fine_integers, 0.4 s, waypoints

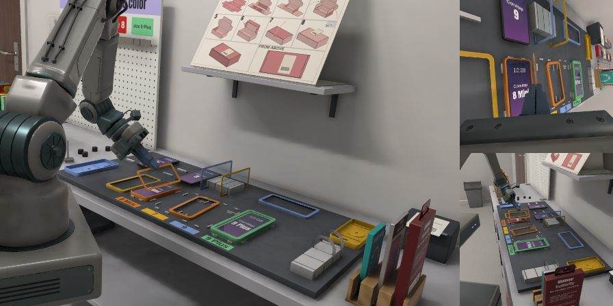R 399 293 854, 61 -46 -65, 29 -64 72, 0. Base. Camera 16 -801 1223, 48 84 -26, 88 -47 9
39945,29288,85432,22654,6802,6511,0,0,0,0

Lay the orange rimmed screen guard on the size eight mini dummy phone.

39982,29204,84012,22653,6802,6512,0,1,0,-2
